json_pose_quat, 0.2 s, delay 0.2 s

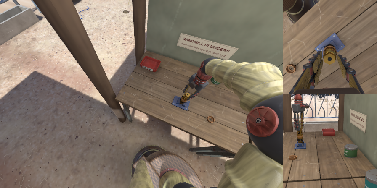R 496 304 1043, -1 0 -100, 19 98 0, 43. Base. Camera 18 245 1715, 30 36 -88, 76 -65 0
{"arm": {"position": [0.496, 0.304, 1.043], "rotation": [0.003, -0.097, -0.995, 0.000], "gripper": 0.043}, "base": [0.000, 0.000, 0.000]}

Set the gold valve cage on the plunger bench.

{"arm": {"position": [0.497, 0.304, 1.043], "rotation": [0.004, -0.108, -0.994, 0.001], "gripper": 0.000}}
